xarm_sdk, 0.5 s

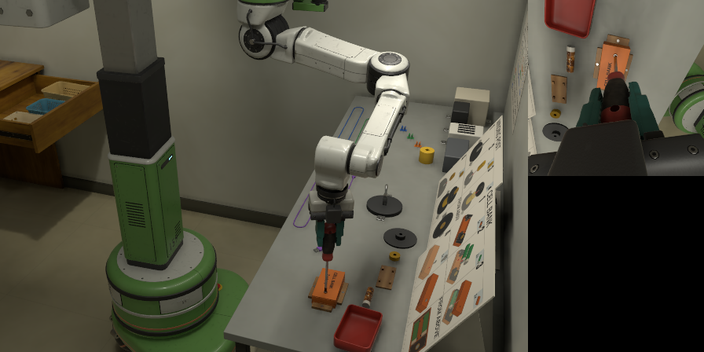R 603 -425 195, -1 4 -100, -94 -34 0, 32. Base. Camera 774 -1530 1008, -24 83 -50, 96 28 -1
arm.set_servo_cartesian([603.3, -425.2, 195.3, 180.0, 2.3, -70.3])
arm.set_gripper_position(285)
base.move(0.0, 0.0, 0.0)

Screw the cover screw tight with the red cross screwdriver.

arm.set_servo_cartesian([598.3, -423.4, 190.9, 179.9, 2.3, -134.3])
arm.set_gripper_position(198)
base.move(0.0, -0.1, 0.0)
